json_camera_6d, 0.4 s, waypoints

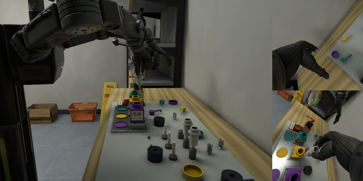R 13 -78 843, 0 97 24, 36 -22 91, 19, tips 13 22 105, 20 53 105, 5 53 104, -8 36 47, -18 35 43. L 144 -147 1128, 0 97 24, -98 -4 18, 81, tips 13 10 103, 18 -89 104, 3 -90 105, -11 -90 102, -24 -88 86. Base. Camera 1217, 0 -97 -24
{"right": {"position": [0.013, -0.078, 0.843], "rotation": [-0.934, -0.085, 0.348, 0.358, -0.225, 0.906], "gripper": 0.019, "thumb": [0.013, 0.022, 0.105], "index": [0.020, 0.053, 0.105], "middle": [0.005, 0.053, 0.104], "ring": [-0.008, 0.036, 0.047], "little": [-0.018, 0.035, 0.043]}, "left": {"position": [0.144, -0.147, 1.128], "rotation": [-0.187, 0.237, -0.954, -0.982, -0.045, 0.181], "gripper": 0.081, "thumb": [0.013, 0.010, 0.103], "index": [0.018, -0.089, 0.104], "middle": [0.003, -0.090, 0.105], "ring": [-0.011, -0.090, 0.102], "little": [-0.024, -0.088, 0.086]}, "base": [0.000, 0.000, 0.000]}

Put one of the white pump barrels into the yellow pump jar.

{"right": {"position": [-0.001, -0.081, 0.861], "rotation": [-0.936, -0.085, 0.342, 0.353, -0.221, 0.909], "gripper": 0.004, "thumb": [0.014, 0.031, 0.102], "index": [0.019, 0.047, 0.104], "middle": [0.005, 0.050, 0.103], "ring": [-0.009, 0.036, 0.047], "little": [-0.018, 0.034, 0.044]}, "left": {"position": [0.144, -0.147, 1.128], "rotation": [-0.187, 0.237, -0.953, -0.982, -0.045, 0.181], "gripper": 0.081, "thumb": [0.013, 0.010, 0.103], "index": [0.018, -0.089, 0.104], "middle": [0.003, -0.090, 0.105], "ring": [-0.011, -0.090, 0.102], "little": [-0.024, -0.088, 0.086]}, "base": [-0.001, 0.000, 0.000]}
